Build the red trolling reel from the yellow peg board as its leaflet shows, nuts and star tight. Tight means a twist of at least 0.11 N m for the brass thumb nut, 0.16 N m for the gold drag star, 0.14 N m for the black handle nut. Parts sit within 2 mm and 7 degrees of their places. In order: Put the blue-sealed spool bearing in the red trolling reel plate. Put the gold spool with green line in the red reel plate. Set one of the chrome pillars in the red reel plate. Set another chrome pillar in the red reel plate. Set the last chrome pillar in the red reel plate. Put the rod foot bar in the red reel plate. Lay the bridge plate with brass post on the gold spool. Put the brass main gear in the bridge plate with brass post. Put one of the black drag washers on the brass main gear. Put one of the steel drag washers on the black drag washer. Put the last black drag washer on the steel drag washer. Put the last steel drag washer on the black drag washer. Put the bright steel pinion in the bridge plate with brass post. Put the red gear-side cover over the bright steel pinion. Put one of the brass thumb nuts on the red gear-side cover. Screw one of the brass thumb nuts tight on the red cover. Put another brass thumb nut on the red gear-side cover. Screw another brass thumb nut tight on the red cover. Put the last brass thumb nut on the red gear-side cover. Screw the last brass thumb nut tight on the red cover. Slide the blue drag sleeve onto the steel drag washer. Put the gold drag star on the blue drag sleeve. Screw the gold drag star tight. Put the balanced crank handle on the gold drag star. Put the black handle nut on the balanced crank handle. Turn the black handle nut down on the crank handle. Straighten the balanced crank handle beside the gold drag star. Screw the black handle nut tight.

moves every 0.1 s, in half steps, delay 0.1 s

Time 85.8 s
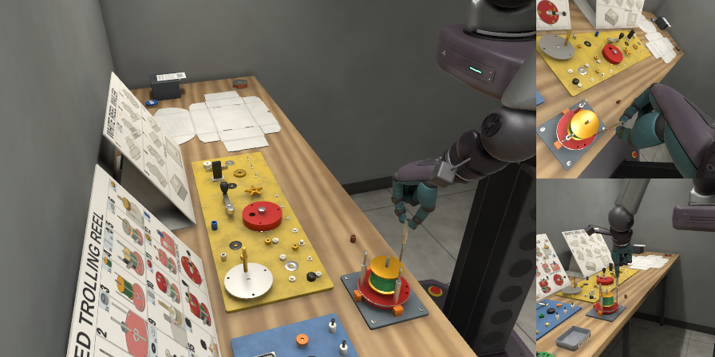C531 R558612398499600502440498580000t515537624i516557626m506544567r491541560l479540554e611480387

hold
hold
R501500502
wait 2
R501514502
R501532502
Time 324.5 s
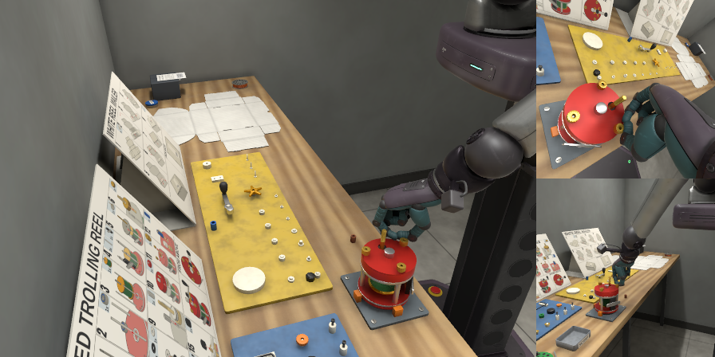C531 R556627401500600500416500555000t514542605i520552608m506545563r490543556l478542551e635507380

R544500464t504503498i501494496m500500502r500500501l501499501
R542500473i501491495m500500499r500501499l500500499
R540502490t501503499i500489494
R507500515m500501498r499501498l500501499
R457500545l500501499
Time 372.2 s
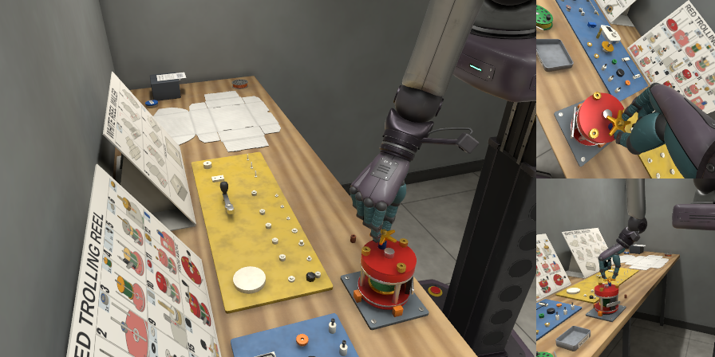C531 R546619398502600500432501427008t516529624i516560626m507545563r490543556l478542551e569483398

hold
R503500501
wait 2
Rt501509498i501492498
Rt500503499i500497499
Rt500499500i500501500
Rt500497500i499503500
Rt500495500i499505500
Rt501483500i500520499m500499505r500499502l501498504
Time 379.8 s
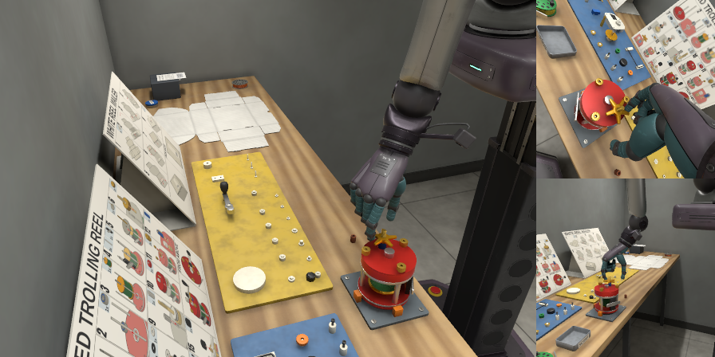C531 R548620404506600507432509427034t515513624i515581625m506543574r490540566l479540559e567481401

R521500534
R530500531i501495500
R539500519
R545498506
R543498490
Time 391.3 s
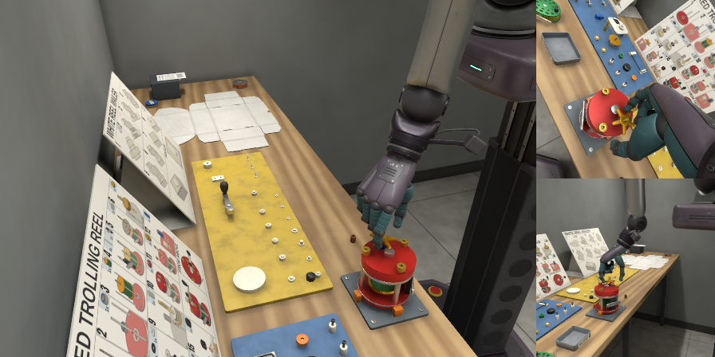C531 R550620399506600506432509427034t515513624i515581625m506543574r490540566l479540559e567480402

R493500516e496504500
R496500516e493504504
R499500517i499500500e491502505
R500500519i499499500
R500500519
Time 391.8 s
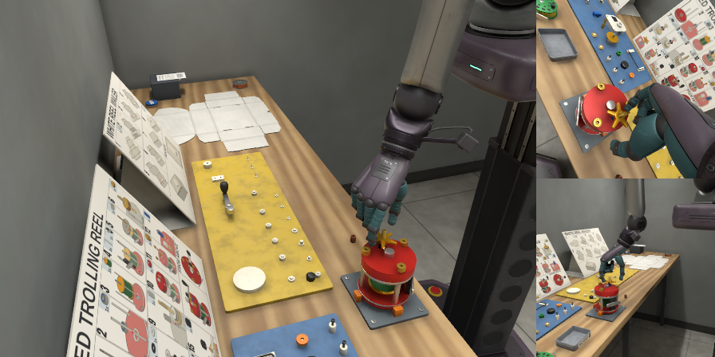C531 R548620401506600506432509427035t515513624i515582625m506543574r490540566l479540559e565481402

R502500520i499497500
R505500520
R507500519i499496500
R510500520i499495500
R510500520i499494500
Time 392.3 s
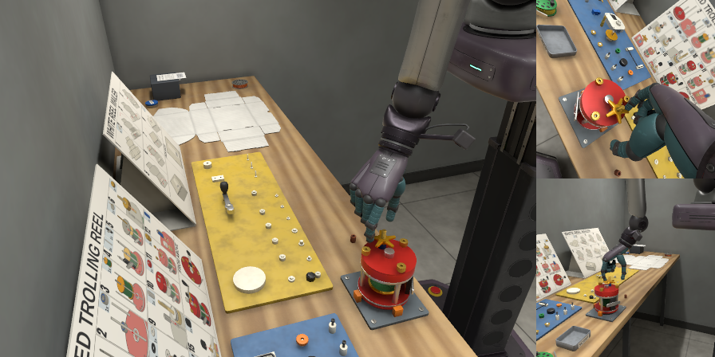C531 R548620404506600506432508427035t515513624i515584625m506543574r490540566l479540559e564481403

R511500519
R513500518i499492500
R515500517
R517500518i500490499
R501498502500500500500i501489499
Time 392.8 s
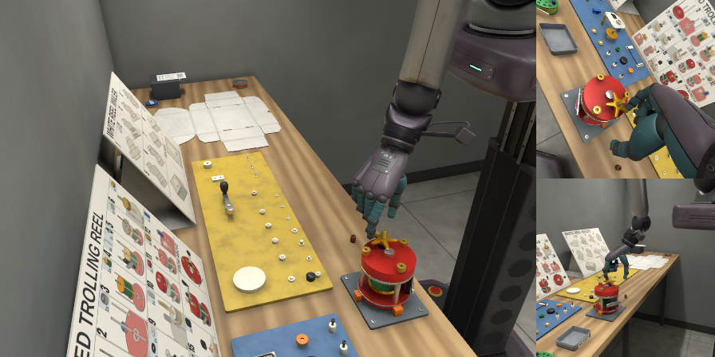C531 R549620406506600506432508427036t515513624i514585626m506543574r490540566l479540559e563482404

Ri501488499
Ri502488499
Ri502491499
hold
Ri501493500
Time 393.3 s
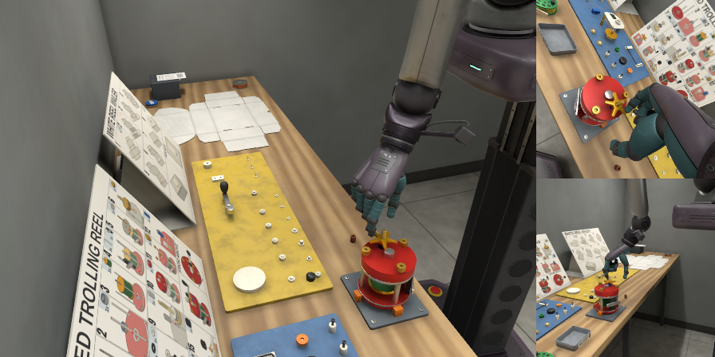C531 R549620406505600506432508427033t515513624i515579625m506543574r490540566l479540559e563481404

hold
R508500505i501494500
R510500508
R511500510
R512502509i501494500
R512502509i501494500
R512502509
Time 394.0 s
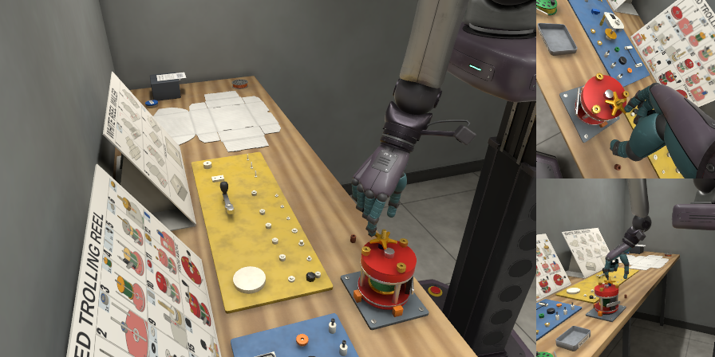C531 R549620407505600505432507427034t515513624i515581625m506543574r490540566l479540559e563482404

hold
Ri502491500
hold
Ri502490499
Ri501489499
Ri501488499
R510502505
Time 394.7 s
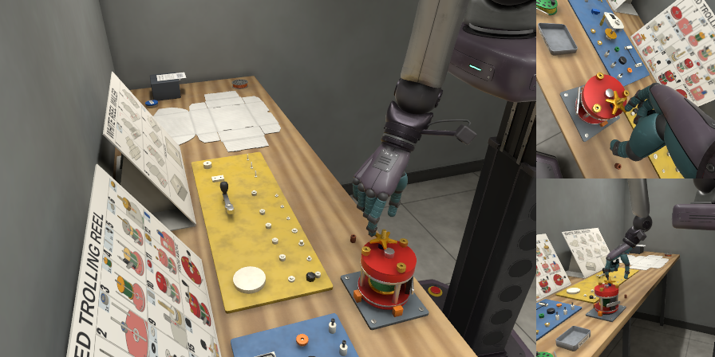C531 R550620407505600505432507427035t515513624i515583625m506543574r490540566l479540559e563482404

R511502507i502488499
R512502509
R512502509i502487499
R514502508
hold
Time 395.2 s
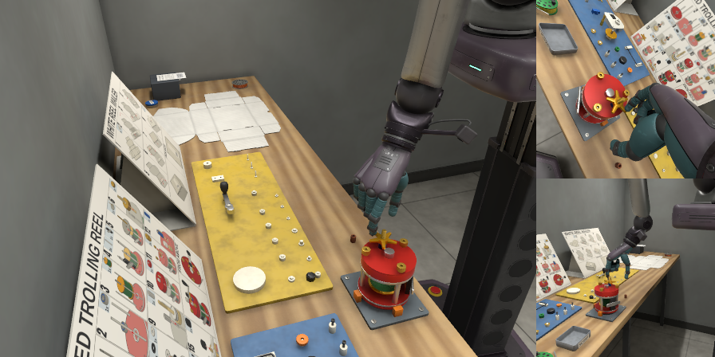C531 R550619407505600505432507427034t515513624i515582625m506543574r490540566l479540559e563482403

Ri502487499
R511502507i502486499
hold
hold
R511502507i502486499
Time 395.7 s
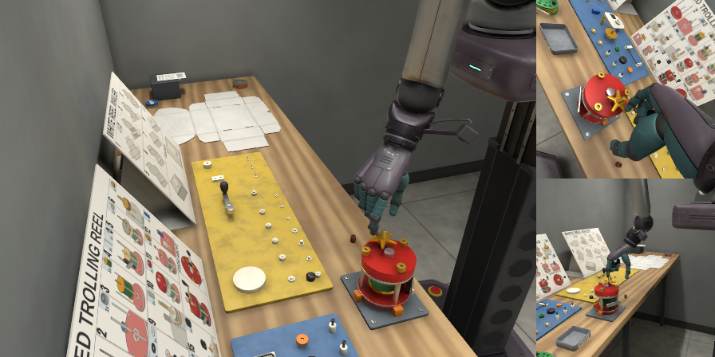C531 R550619408505600505432507427034t515513624i515582625m506543574r490540566l479540559e563482403

R513502506i502485499
R514502508
hold
R514502508i502485499
hold
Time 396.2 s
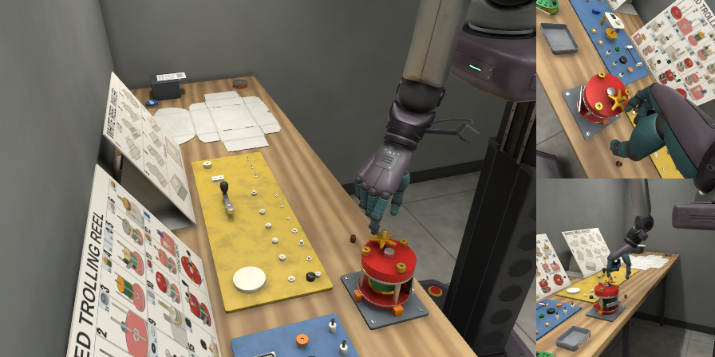C531 R551619408505600505432507427034t515513624i515581625m506543574r490540566l479540559e563482403

hold
Ri502484499
hold
hold
R513504506i503484498
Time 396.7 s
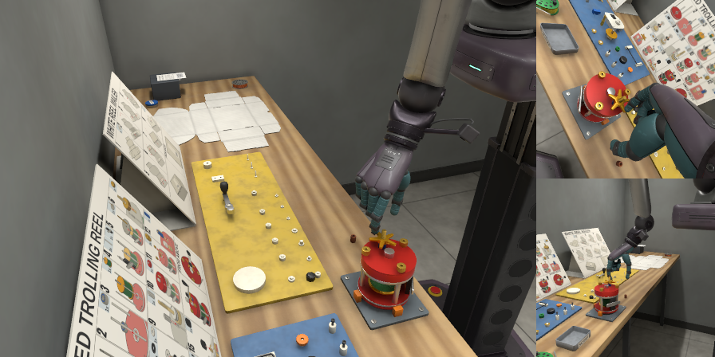C531 R551619408505600505432507427034t515513624i515581626m506543574r490540566l479540559e563482403

hold
R516504507i503484498
hold
hold
hold
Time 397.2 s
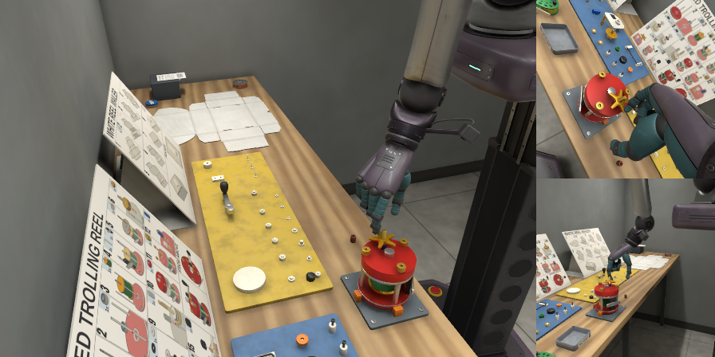C531 R551619408504600505431507428033t515513624i515580626m506543574r490540566l479540559e563482403

hold
R516504507i502485498
hold
hold
R516504507
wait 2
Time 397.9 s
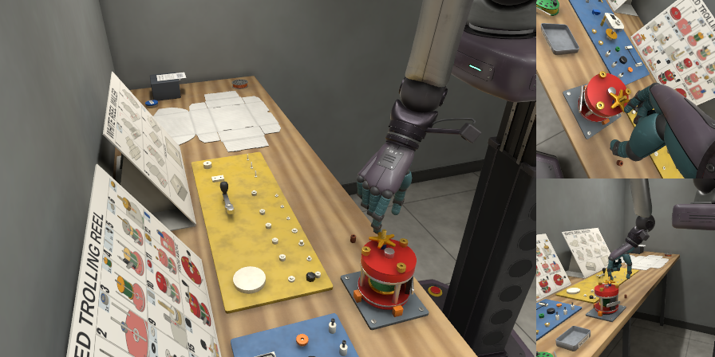C531 R552619408504600505431506428033t515513624i515579625m506543574r490540566l479540559e564482403

R515504505
Ri503486498
hold
hold
R508506505i503486499
R501508502
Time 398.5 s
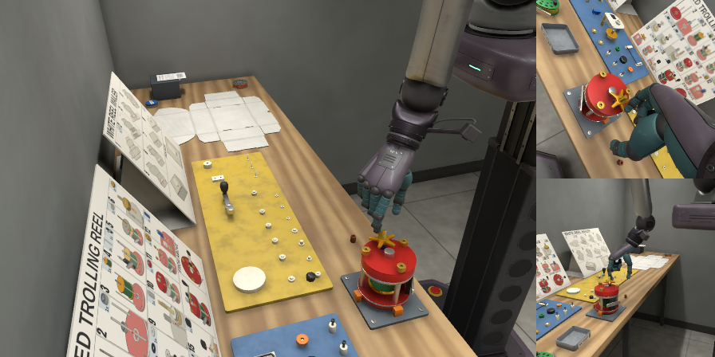C531 R552619408504600505431507428033t515513624i515580625m506543574r490540566l479540559e564482403

R495508499
R493506497i502488499
R496500498
R501492502i501493499
R505478504i500496500
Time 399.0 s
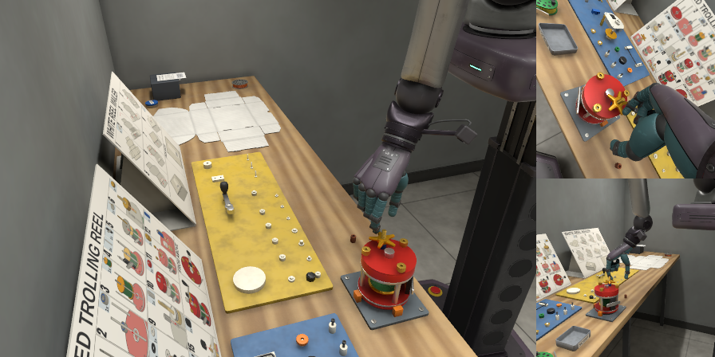C531 R550619407505600505432507427030t515513624i517573625m506543574r490540566l479540559e563482404

R505468504i500499500
R505460501i499500500
R503460501i499507500
R501468502i499508500
R501478502i499507500
